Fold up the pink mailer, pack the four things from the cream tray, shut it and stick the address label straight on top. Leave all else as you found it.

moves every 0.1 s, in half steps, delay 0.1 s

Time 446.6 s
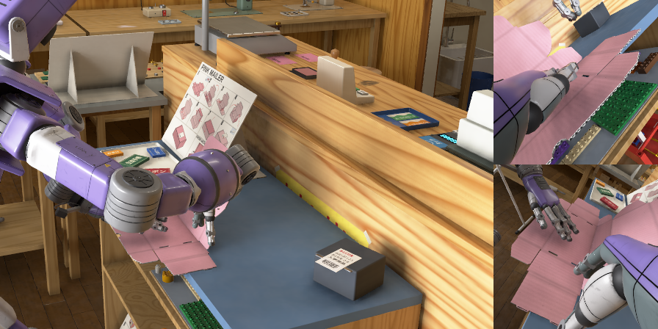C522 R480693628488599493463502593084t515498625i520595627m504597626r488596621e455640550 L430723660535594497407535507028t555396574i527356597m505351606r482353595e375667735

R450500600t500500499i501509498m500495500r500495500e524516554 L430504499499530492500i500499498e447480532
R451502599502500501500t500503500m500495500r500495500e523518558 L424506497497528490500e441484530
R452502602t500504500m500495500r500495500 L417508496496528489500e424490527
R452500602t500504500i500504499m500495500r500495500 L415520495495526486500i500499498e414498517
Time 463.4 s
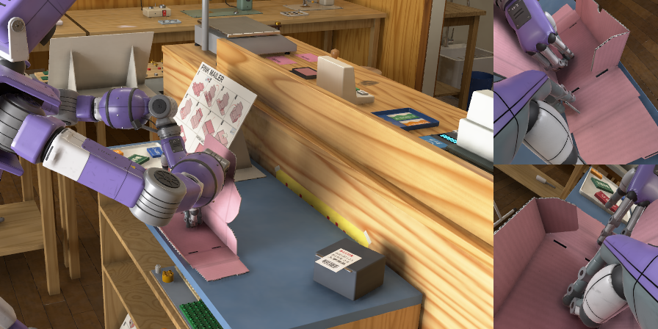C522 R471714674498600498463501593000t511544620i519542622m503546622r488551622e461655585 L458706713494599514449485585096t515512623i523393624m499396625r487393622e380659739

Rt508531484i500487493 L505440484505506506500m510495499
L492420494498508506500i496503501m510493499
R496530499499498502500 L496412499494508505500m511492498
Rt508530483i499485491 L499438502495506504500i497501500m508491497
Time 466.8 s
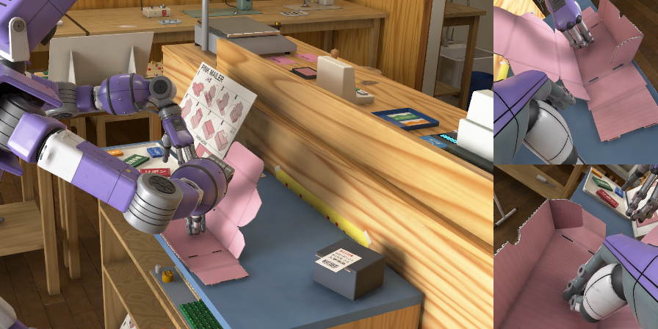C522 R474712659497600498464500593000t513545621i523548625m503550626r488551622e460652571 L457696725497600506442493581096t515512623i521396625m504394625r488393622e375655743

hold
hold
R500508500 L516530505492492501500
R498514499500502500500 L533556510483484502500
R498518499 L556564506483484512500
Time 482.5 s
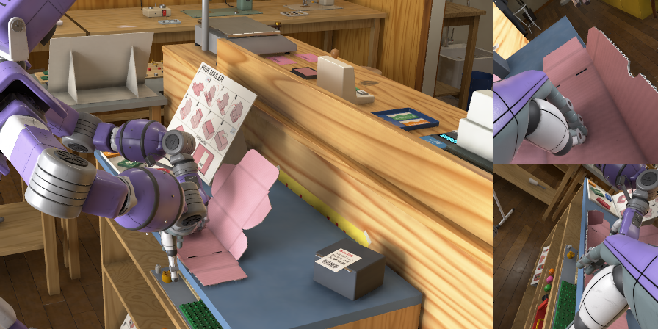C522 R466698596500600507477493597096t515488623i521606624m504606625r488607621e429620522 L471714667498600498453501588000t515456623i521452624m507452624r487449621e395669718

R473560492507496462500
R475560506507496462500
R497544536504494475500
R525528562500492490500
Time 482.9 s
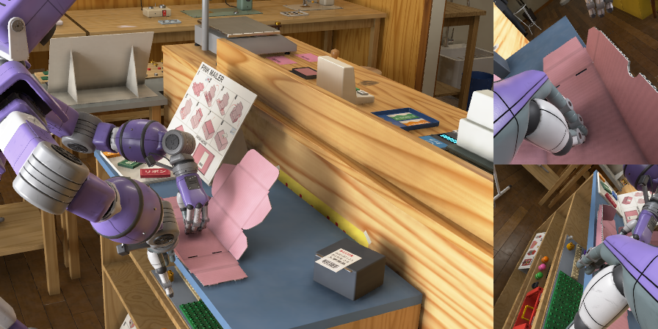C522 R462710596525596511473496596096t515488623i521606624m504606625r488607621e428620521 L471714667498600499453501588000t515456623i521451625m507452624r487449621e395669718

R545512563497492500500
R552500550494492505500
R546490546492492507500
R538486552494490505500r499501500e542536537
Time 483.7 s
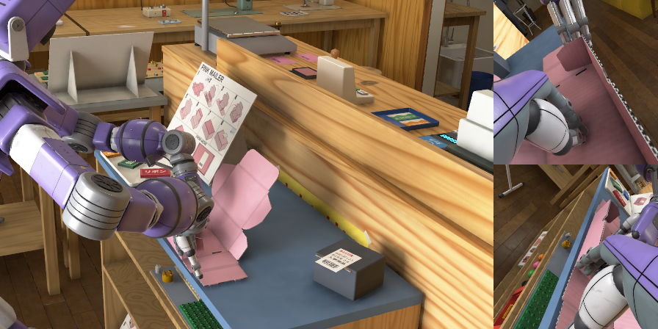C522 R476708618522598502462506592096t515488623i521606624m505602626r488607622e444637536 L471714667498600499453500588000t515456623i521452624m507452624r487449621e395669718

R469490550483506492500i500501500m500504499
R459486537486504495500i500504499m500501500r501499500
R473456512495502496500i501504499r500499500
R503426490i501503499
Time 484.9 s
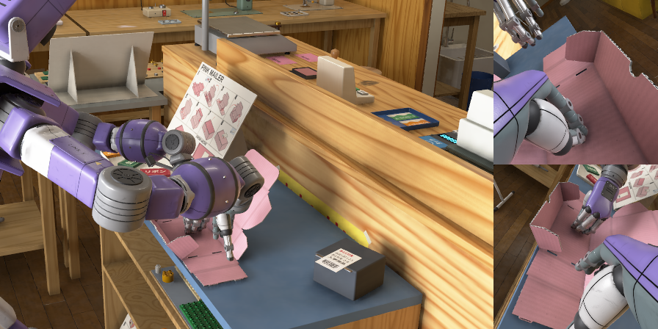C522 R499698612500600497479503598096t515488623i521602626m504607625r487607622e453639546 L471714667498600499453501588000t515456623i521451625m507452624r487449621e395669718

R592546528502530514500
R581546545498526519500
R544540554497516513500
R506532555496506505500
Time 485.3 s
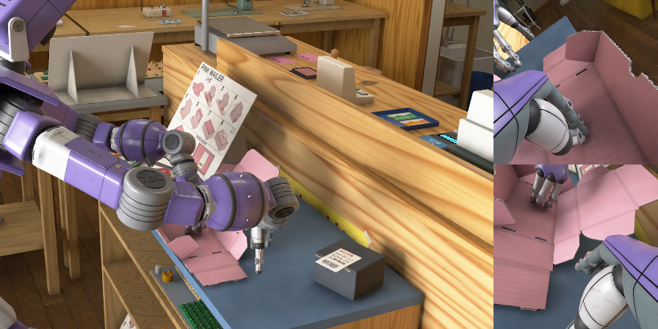C522 R516706618488599500499500600096t515488623i521601626m504607625r487607622e461645566 L471714667498600499453500588000t515456623i521451625m507452624r487449621e395669718

R473522538497498500500
R456514514500494497500e489500466
R448508495500484497500
R447502487501476498500
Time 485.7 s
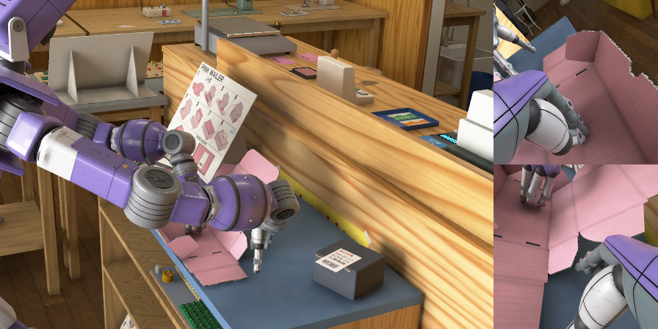C522 R510710624488599499497501600096t515488623i521601626m504607625r487607622e460646562 L471714667498600499453501588000t515456623i521451625m507452624r487449621e395669718

R449498494500468500500i501505498
R455494506500462497500i501506498
R457488517495464496500i501507498
R458482521488470496500i501507497
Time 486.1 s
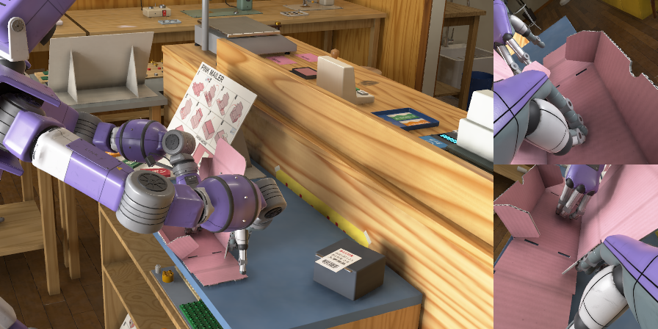C522 R500709624491599496473501596096t515488623i520603625m504607625r487607622e459646560 L471714667498600499453501588000t515456623i521451625m507452624r487449621e395669718

R460478532484480495500i502506498
R461478551481488492500i501503499
R477484563481494492500i500498501r500503499
R498490562485496493500
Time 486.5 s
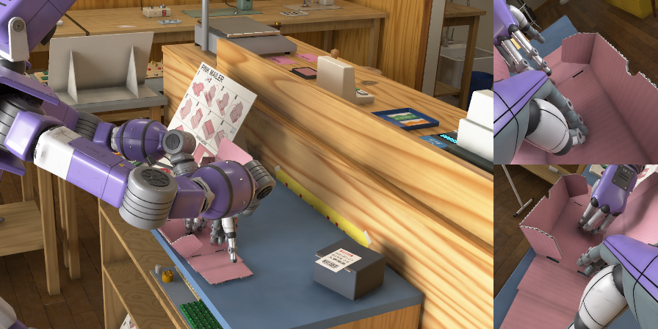C522 R492705630496599484463514592096t515488623i522609623m504606625r487606622e461644564 L471714667498600499452500588000t515456623i521451624m507452624r487449621e395669718

R508474539491498498500
R508450506497502500500r500502499e509472502
R505432486502506501500
R504430485503508502500
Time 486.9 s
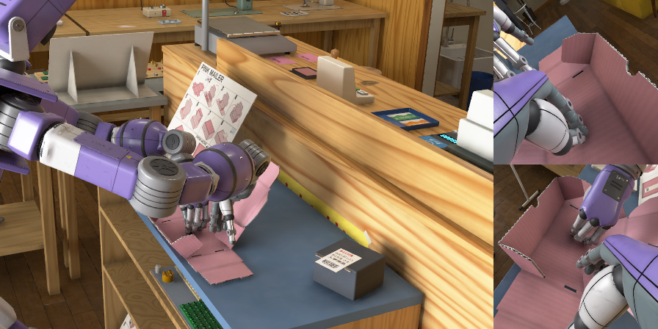C522 R493698636497598478463519591096t515488623i521606624m504606625r488607622e463639566 L471714667498600499453500588000t515456623i521452624m507452624r487449621e395669718

R503454492
R502480497502502501500
Rr500499500
hold
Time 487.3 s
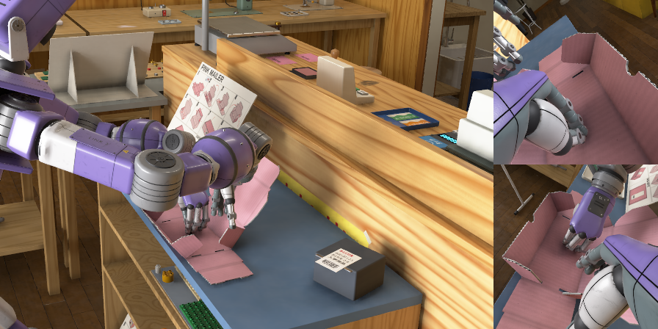C522 R493690634496598480466518592096t515488623i521606624m504606625r487608621e463637565 L471714667498600499453500588000t515456623i521452624m507452624r487449621e395669718

R503502500
hold
R496502502503506500500t500509501i500496501m500495500r500494500 L494506501499498504500t505469483i498517491m498507496r500497501
R479502507508518496500t500515501i500490501m500490500r500489500 L494470505498496506500t502495498i500494502m498491502r499485504
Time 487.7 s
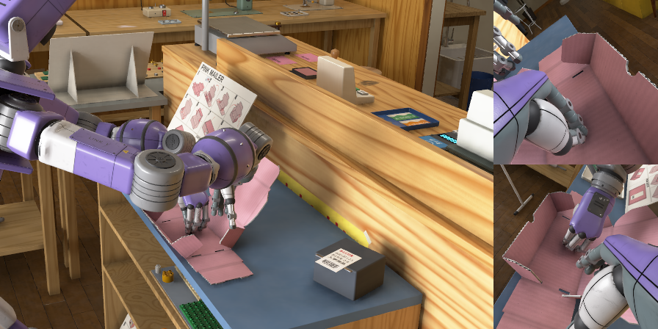C522 R493690634496598480466517592096t515488623i521606624m504606625r488606621e463637564 L471714667498600499452500588000t515456623i521451625m507452624r487449621e395669718

R466502511513530493500t500516501i500488501m500488500r500487500 L493432512498492506500t500533504i503461504m498463505r499462504
R459502514517536491500t500513500i500487500m500488500r500487500 L494408518498492503500t499556501i500449500m499447502r499452500
R456504514518536493500t500513500i500488500m500488500r500487500 L482416527499492502500t500553500i499460498m498459500r501463497
R458506515515536494500t500514500i500488500m500488500r500487500 L461438541498492499500t500530496i498477495
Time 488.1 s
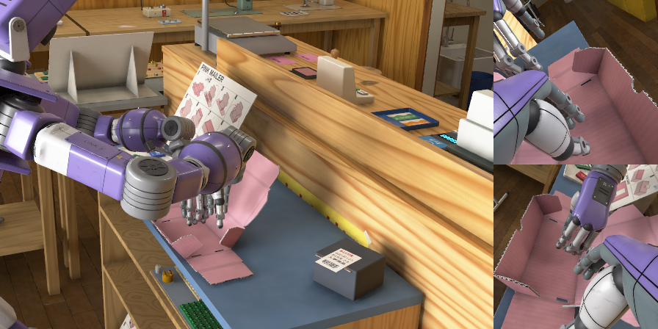C522 R487690637498599490487510599070t515506624i521591625m504592625r488590621e458638553 L469701670495600497448500586070t514494627i523409628m506409629r486406625e395665723

R458504515512538494500t500514500i500488500m500488500r500487500 L443460554498492496500m499490497r501492497e439488559
R458504515510540497500t500511500i500488500m500488500r500488500 L431478560498494496500
R461506515507538498500t500507500i500488500m500488500r500490500 L428486560498494496500
R463508515504538498500t500501500i500495500m500495500r500495500 L426490559496494495500
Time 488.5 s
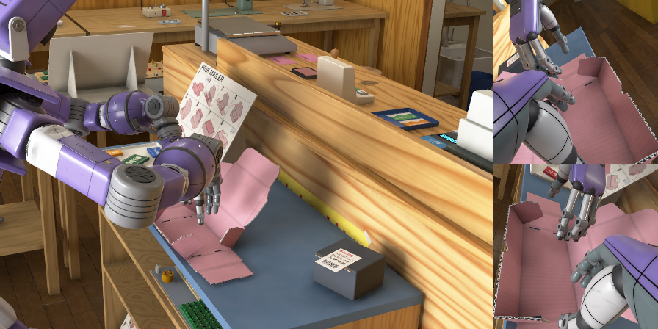C522 R478691641500600498514502599039t515522624i521575625m504577625r488574621e454638547 L457693681499600496444502583096t515512623i521395624m504394625r487393621e380663735

R463506515503540500500t500501500i500496500m500495500r500497500 L428490560498494493500
R462508516502540501500t500506499i500496499m500498499e500510503 L427492562499492494500
R462510516500540500500t500499500i500499500m500499500 L429496562496488495500
R461510515500540500500t500505499i500497499m500498499 L433504560495480494500
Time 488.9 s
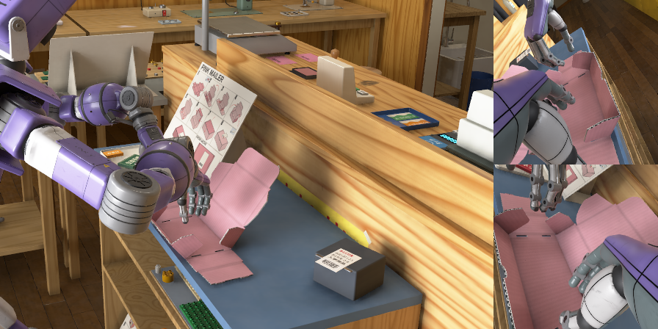C522 R471693644500600500541500591029t515526624i521569625m504570625r488570621e453641548 L442691693504600495439507579096t515512623i521395624m504393625r487393621e358659744

R458512515500542500500t501514496i499491498m500495499 L437512558495474494500
R453518514499542502500t500500501i500501500m500501500 L440518555495470494500
R449520514499540502500t500495501m500501501 L447518552492468494500
R447524512499540502500 L450518548492470494500
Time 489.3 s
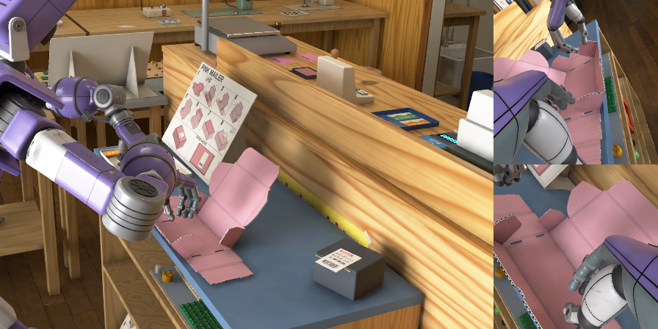C522 R462696647499600499566501575021t515531623i521566624m504569624r488570621e454649554 L430693705511599492426513566096t515512623i521395624m504393625r487393621e336650748

R456528511501534498500 L458516541494474495500
R478536508505520494500 L476512524
R498542506510506487500
R509544502511500486500
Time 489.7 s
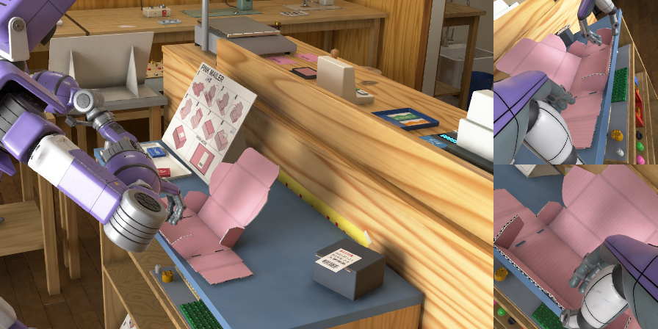C522 R455702649502600502579497561030t515525624i521569625m504570625r488570621e452658559 L423695712515598490418518554096t515512623i521395624m504393625r487393621e327640749

R507538501510500487500e483514487
R503522500 L498500499
R500508500502500497500 L498500499500498500500
L500500500
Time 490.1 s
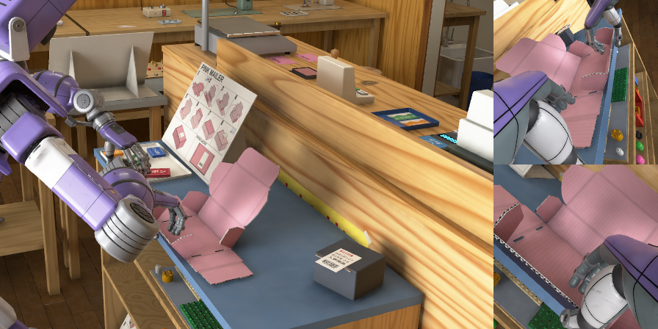C522 R456708649509599507579488560030t515525624i521570625m504570625r488570621e449660557 L423695712515598490418518554096t515512623i521395624m504393625r487393621e327640749

hold
Rt500504500i500497500m500496500r500496500
Ri500496500m500495500
Rt500504500m500495500r500496500
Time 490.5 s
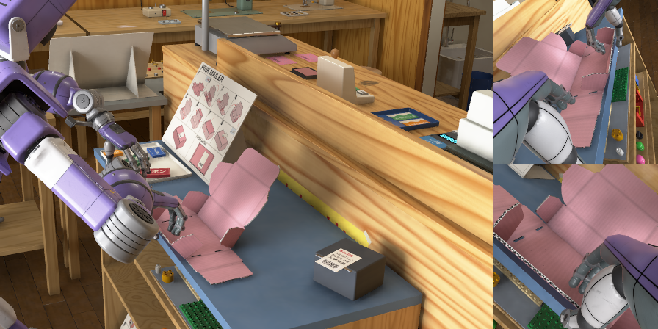C522 R456708649510599508579488561027t515526624i521568625m504568625r488568621e449660557 L423695712515598491417518553096t515512623i521395624m504393625r487393621e327640749

Rt500503500i500496500m500495500r500496500
Rt500503500i500496500m500495500r500496500
Rt500503500m500495500r500496500
Rt500503500i500496500m500495500r500496500
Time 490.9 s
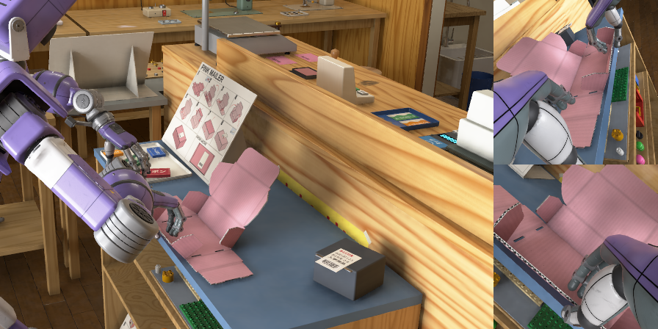C522 R456708649510599508579488561017t515530624i521563625m504561625r488563621e449660556 L423695712515598491417518553096t515512623i521395624m504393625r487393621e327640749

Rt500503500i500496500m500495500r500496500
Rt500503500i500496500m500495500r500496500
Rt500504500i500496500m500495500r500496500
Ri500496500m500495500r500496500
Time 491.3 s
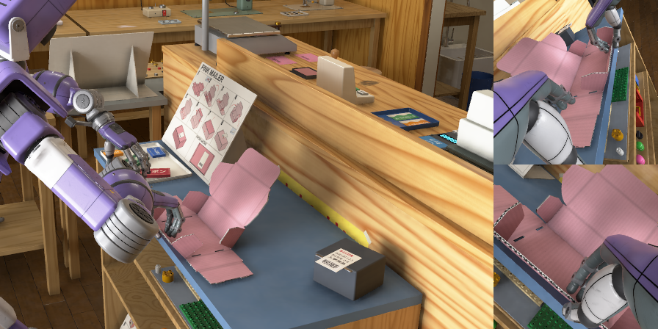C522 R456708649510599508579488561008t515534624i521559625m504555626r488558621e449660557 L423695712515598491417518553096t515512623i521395624m504393625r487393621e327640749

Ri500496500r500496500
Rt500499500i500495500m500500499r500495500
Rt500504499i500498499m500497498r500495500
Rt502520493i499491496m501493497r500495500
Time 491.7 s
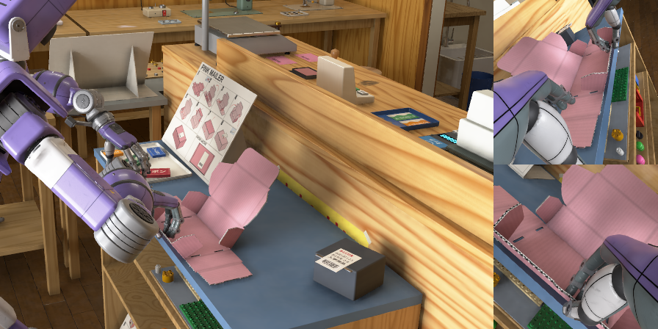C522 R456708650510599508579488561005t515534624i521555626m504553626r488552622e449660557 L423695712515598491417518553096t515512623i521395624m504393625r487393621e327640749

Rt504534484i499484491m501489495
Rt505537480i498479490m501487494
Rt504534482m501487493
hold
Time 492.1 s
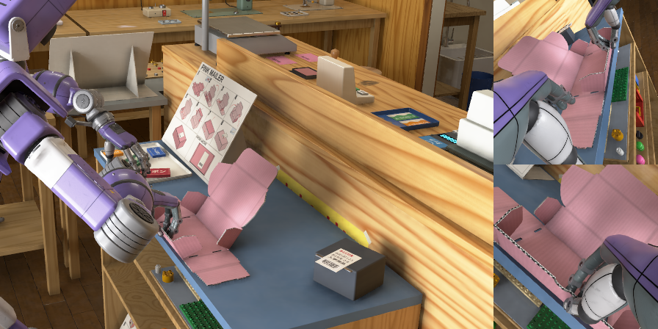C522 R456707650510599508579487560000t517540623i523554625m503551625r487549622e449660557 L423695712515598491417518553096t515512623i521395624m504393625r487393621e327640749

hold
Rt503533481i497480489
Lt503499500i500498499
Lt527483502i501490496m500494500r500498500
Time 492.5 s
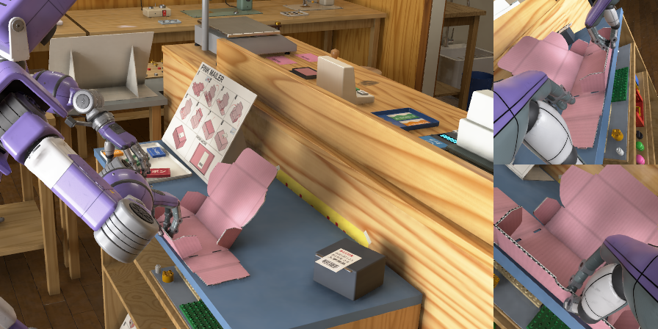C522 R456707650510599508579487561000t516540623i522554625m502551625r487549622e449660556 L423696712515598491417518553096t515511623i521394624m504393625r487393621e327640749

Rm504487493r501494497 Lt554453492i503480490m500480496r499490496
Lt556425473i505469478m500464486r497476488
Lt526411456i505471476m500468484r496472483
R500504500t503533482r501497498 Lt492427457i503482483m500476482r496475482
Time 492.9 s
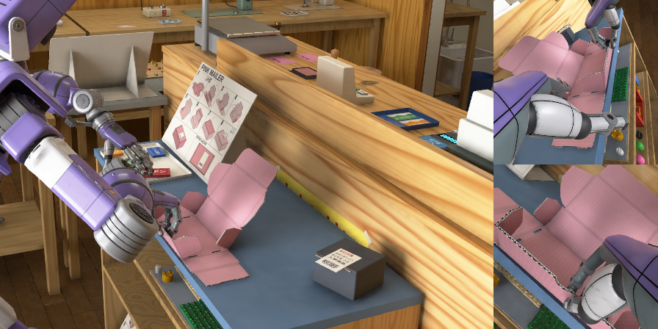C522 R456707650510599508578487561000t516540623i522553624m502550625r487547621e449660556 L423696712515598491417518553062t580439599i526365606m504360614r485371611e327640749

Lt478458475i501492491m500488489r498486488
Lt482484493r499492493
Lt490495499i500500499m500497497
R498504503 L494506508i500500499
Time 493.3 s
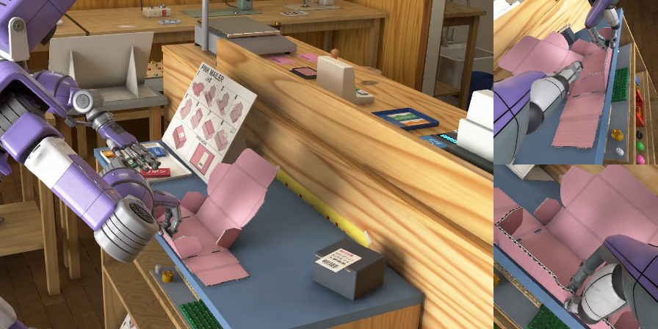C522 R456707650510599508578487561000t516540623i522553624m502550625r488547621e449660557 L423695712515598491417518553029t558397575i526360601m504347603r482355597e327640749

R496504512t502533482m504487492 L478518528498502499500
R494504521 L465530549i501496495
R494504524 L460534558498500496500
R493502525 L461534556498498496500
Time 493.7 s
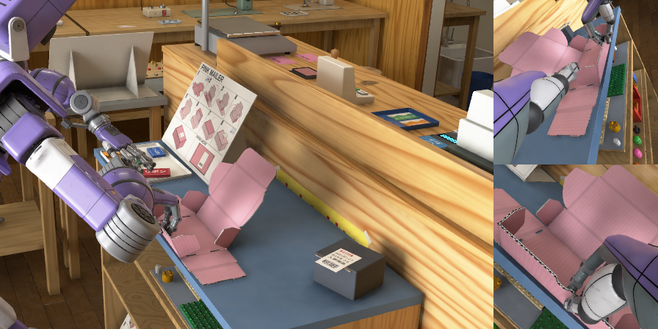C522 R455707653510599508579487561000t516540623i522553624m502550624r488546620e450662560 L417701720516598489418519554028t556396574i527360602m504347602r482355598e323632750

R494502524 L461534556498498496500
R493502525500502500500 L459536557i500497496
R493502525m503487492r500499500 L459536557500500497500
R493502525 L460534558498500496500
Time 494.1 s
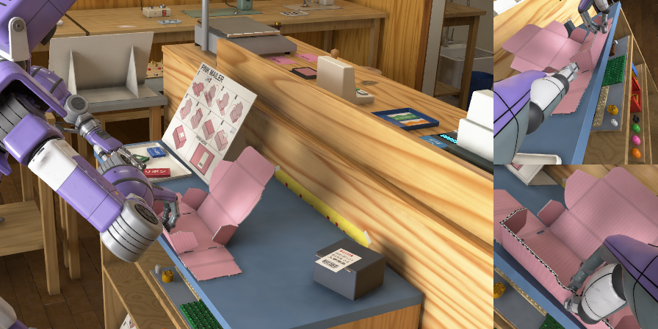C522 R454707658510599508579487560000t516540623i522554624m503550624r488546620e451665566 L409708731519598488418522553028t556396574i527360601m504347602r482355598e322625750

R494502524 L460534558498500496500
R498498522496500505500e511500529 L466534547
R507488518492500514500e519486528 L480536522
R514476511488500521500e524476524 L492538504500500500500
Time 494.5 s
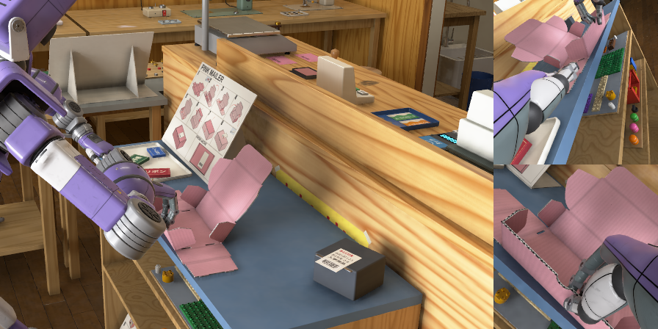C522 R453707662508599506579490560000t517540623i522554624m504550624r488546620e451666570 L403714741521597487418524552028t556396574i526360601m504347602r482355598e321624750

R518470509489500524500e524472521 L498538496
R517468508489500524500 L500538497
R517468508488500526500t500532482m501487492 L500538497
R514474508490500523500 L505534494
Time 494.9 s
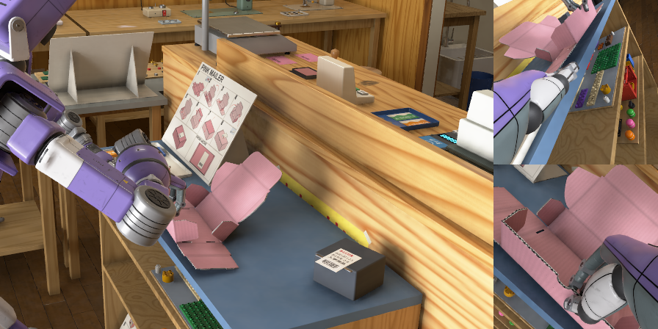C522 R456700663489599497580511560000t517540623i522554624m504550624r488546620e457659576 L402723740521597487418524552028t556396574i526360601m504347602r482355598e320635748

R509484505 L522520484e510530497
R502496501498500503500 L537506478e517526501
L544500476e518526499
L544502476e520530498
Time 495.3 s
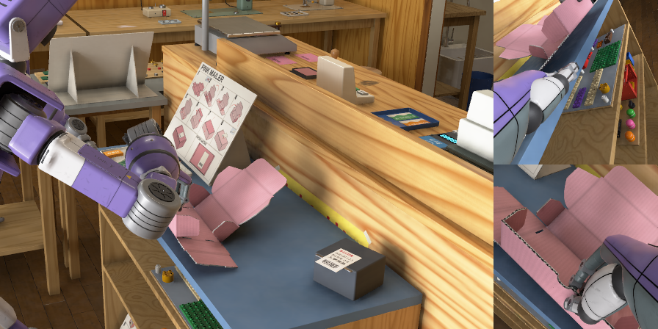C522 R457698664483598495579517559000t517540623i522554624m505550625r488546621e458658578 L408726737521597487418524552028t556396574i526360601m504347602r482355598e322640748

L543502477e521526499
R497508498502500497500 L536502480e520522500
R492518497507500488500 L521500489
R486530492509500479500
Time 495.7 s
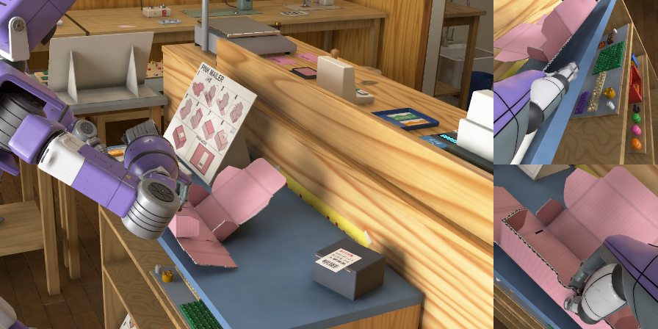C522 R457700664487599497579512559000t517540623i522554624m505550624r488546621e458659577 L416726732520597487418524552028t556396574i526360601m504347602r482355598e326645747

R482532491511500476500
R482534491511500476500
R483534492511500476500
R486530492510500480500 L503488500
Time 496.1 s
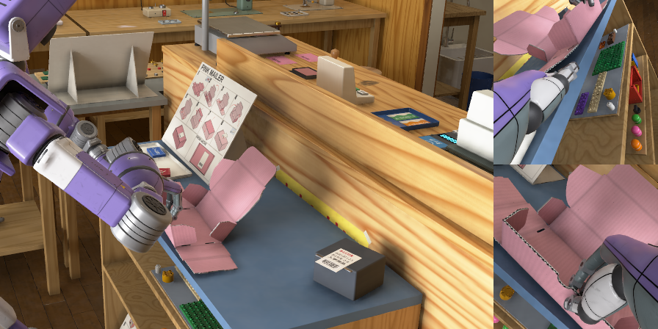C522 R454706662505600504580493559000t517540623i522554624m505550625r488546621e453665572 L416726732520597487418524552028t556396574i526360601m504347602r482355598e326645747

R491518495506498489500 L513460500
L524436496
R500512500499500502500 L529428485
L532432475
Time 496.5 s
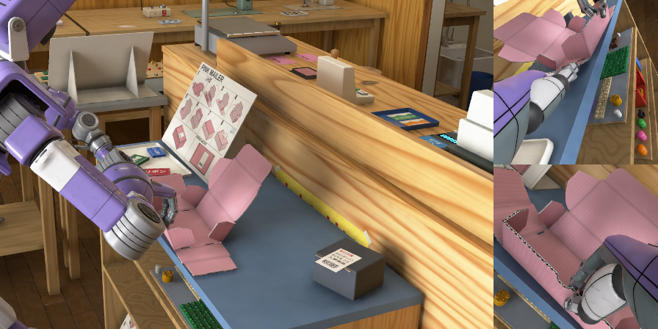C522 R453707662511599508579487560000t517540623i522554624m505550624r488546620e451666571 L420715731521597488418524552028t556396574i526360601m504347603r482355598e327640749

R500510497 L534436466500504503500
Rt499531483i498479489 L539440457502506504500i500496495
L540448448504506508500i500496494
L540456442505506509500i501495494
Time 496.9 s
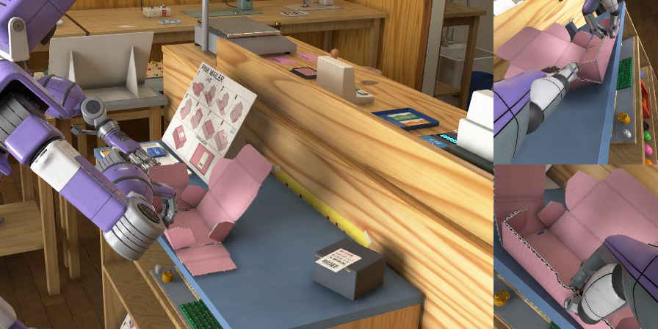C522 R453707662511599508579487559000t516540623i520554624m504550624r488546620e451667571 L427703722517598489419520556028t556396574i526360601m504347602r482355598e331639751

R501510498 L541464438507506513500i501495493
L543474432511506516500i501496493
L541486431514504521500i501497494e585540498
L536496434518502526500i501497494
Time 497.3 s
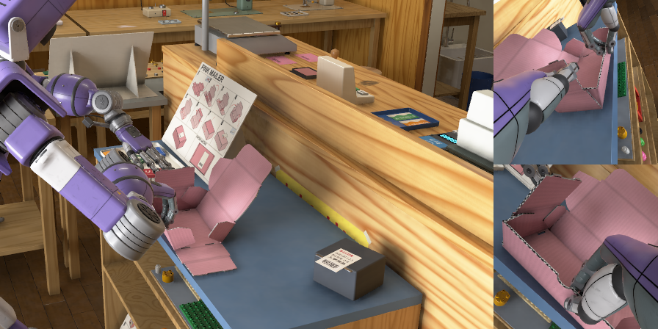C522 R453707662511599508579487560000t516540623i520554624m504550624r488546620e451667571 L434698709505600496420506560029t556396574i526358599m504347602r482355598e344647751

L528504451522500527500i501497494
L515504474517498521500i500499498m501500500
L494490508502500501500i500500499
L475480536485500483500
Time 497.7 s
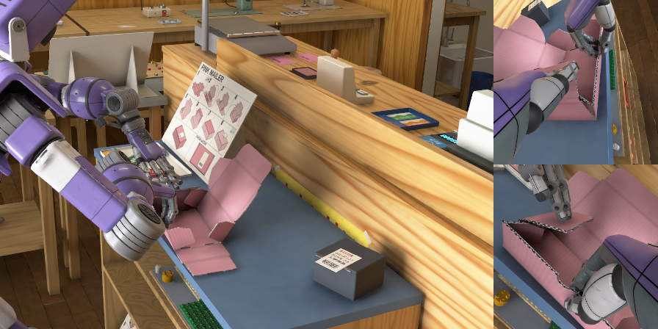C522 R453707662511599508579487560000t516540623i520553624m504550624r488546620e451667571 L437697704494600505420492559029t556396574i527358599m504347601r482355598e355650749

R501510498 L461482551480500474500i500500499
L459492557478502473500i500500499
L465510561478506473500i500500499
Rt498531484i500480490m501486491 L474524566480506474500i500496495
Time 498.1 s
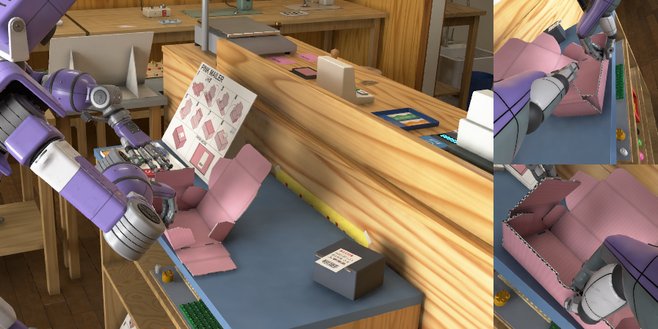C522 R453707662511599508579487560000t516540623i520553624m504550624r488546620e451667571 L430695714512599490422516560027t556396574i526361603m504347602r482355598e336640752

L476534570480506474500
L482530562483506477500
L492518537
L499506512
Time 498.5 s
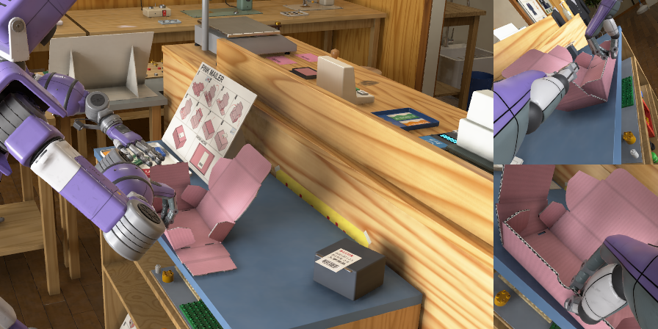C522 R453707662511599508579487560000t516540623i520554624m504550624r488546620e451667571 L427700725527594478428535560028t556396574i526359601m505347602r482355598e329640750

hold
hold
hold
Lt501500500i501498497
Lt516514508i499504504m500504504r500501501
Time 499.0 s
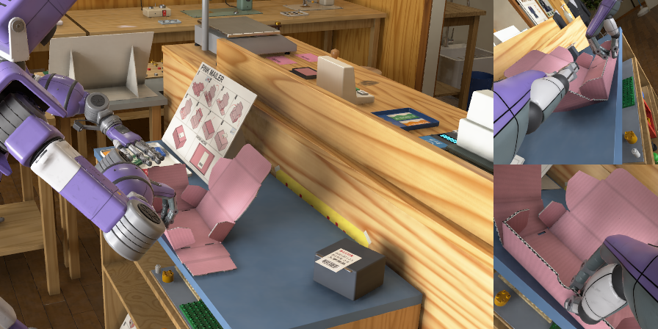C522 R453707662510599508579487560000t516540623i520554624m504550624r488546620e451667571 L427700725526594478428534560028t556396574i526359601m505347602r482355598e330639750

Lt522541526i497517515m500517514r502509508
Lt506571542i496528520m499528519r503518515
Lt466589542i496527516m499537517r504528519
Lt445577525m500527510r503527515
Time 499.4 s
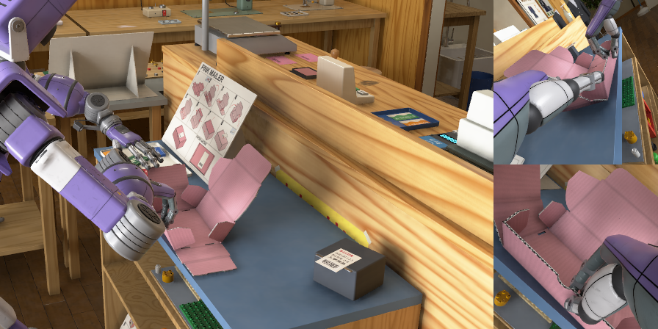C522 R453707662510599508579487560000t516540623i520554624m504550624r488546620e451667571 L427700725526594478428534561057t574448608i523382619m504369619r485368609e330639750

Lm500518504r502519508
Lt475523498r501510503
hold
Lt493504499
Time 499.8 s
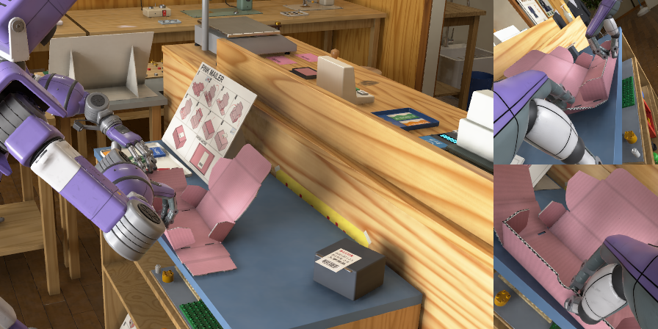C522 R453707662510599508579487560000t516540623i520554624m504550624r488546620e451667571 L427700725526594478428534561096t521510624i521393624m504393625r487392621e330639750

Rt498531484m502485491
Lt497499500i500504501m500501500r500502500
L505504506495506496500t499494501i500511501m500507500r500508500
L509508515487516490500t499488501i500516501m500512500r500513500
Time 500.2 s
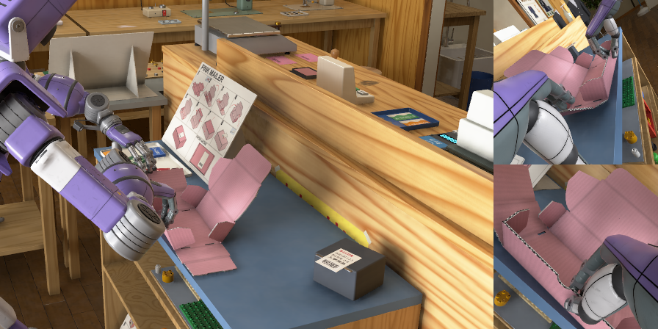C522 R453707662510599508579487560000t516540623i520554624m504550624r488546620e451667571 L427700725526594478428534561096t516512623i521396625m504394625r487394621e330640750

L512512520484522485500t500486501i500513500m500512500r500513500
L513512523482524484500i500505500m500512500r500513500
L516512522484524485500i500505500m500510500r500506500
L520512520484522485500m500505500r500505500
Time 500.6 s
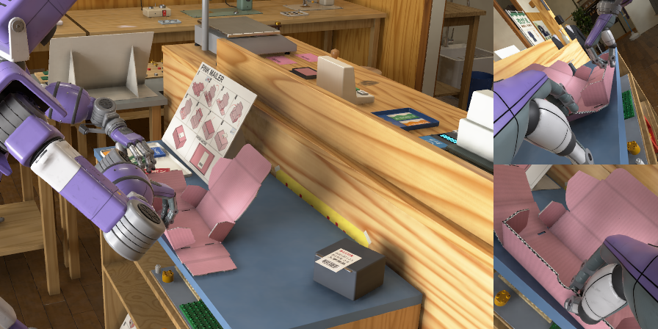C522 R453707662511599508579487560000t516540623i520553624m504550624r488546620e451667571 L429702729531588463442548566072t516496627i521411625m504409625r487411621e337652748

L532518520481516482500t499499498m500504500
L545526517476508482500t499501500i500503500
L546518493480502487500t500488500i500508500m500506499e560538478
L539502462488500493500t500497500i501500500m500501500
